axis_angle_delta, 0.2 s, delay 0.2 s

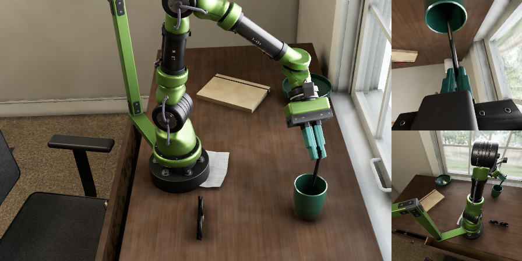R 206 -322 206, -23 -72 -66, 95 -30 0, 8. Camera -398 -963 950, 34 71 -61, 88 -47 -7

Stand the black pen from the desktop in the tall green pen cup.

position: 0.0 0.1 -6.8; rotation: 0.40 -0.50 0.77 0.3; gripper: 0.0
